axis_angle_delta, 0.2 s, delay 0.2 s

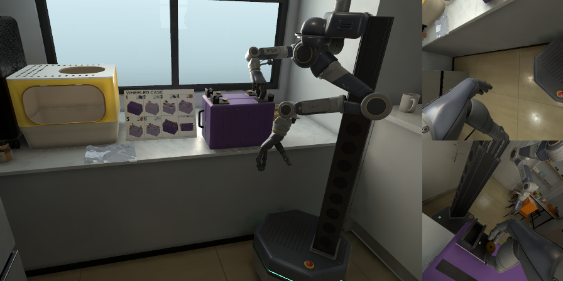R 385 -134 965, 1 1 -100, -72 70 0, 29, tips 15 25 124, 24 69 125, 6 69 125, -10 40 66, -21 39 59. L 128 305 812, -44 26 -86, -90 -4 44, 96, tips 15 12 123, 21 -106 124, 4 -106 125, -13 -107 122, -28 -104 102. Base. Camera -150 1357 1392, 44 -80 -41, -87 -50 3

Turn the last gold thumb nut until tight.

right position: 0.0 0.1 0.0; rotation: -0.02 0.00 1.00 22.5; gripper: 2.9; thumb: 0.0 0.0 0.0; index: 0.0 0.0 0.0; middle: 0.0 -0.1 0.0; ring: 0.0 0.0 0.0; little: 0.0 -0.1 0.1
left position: 0.0 0.0 0.0
base: 0.0 0.0 0.0
